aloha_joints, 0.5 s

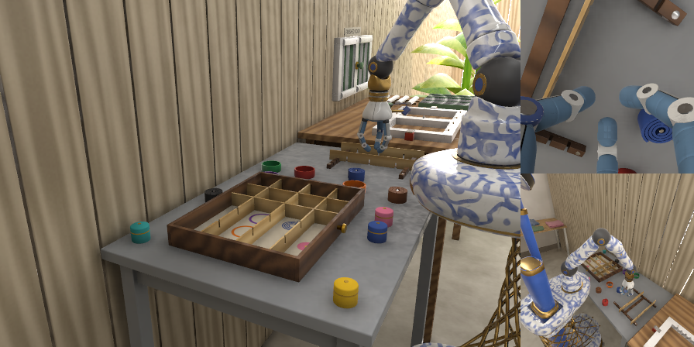R joints 69 36 18 113 -18 34 -113, 306 -344 83, 0 1 -100, 28 96 1, 25, tips 0 -20 147, 18 10 147, -18 10 147. Torso joints 569. Base. Camera 343 1056 458, 22 -92 -32, -97 -23 -2
[1.205, 0.620, 0.314, 1.976, -0.321, 0.600, -1.967, 0.17, 0.000, -0.020, 0.147, 0.018, 0.010, 0.147, -0.018, 0.010, 0.147, 0.569, 0.000, 0.000, 0.000]

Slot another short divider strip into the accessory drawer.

[1.290, 0.705, 0.292, 1.890, -0.344, 0.599, -2.064, 0.17, 0.000, -0.020, 0.147, 0.018, 0.011, 0.147, -0.018, 0.010, 0.147, 0.569, 0.000, 0.000, 0.000]
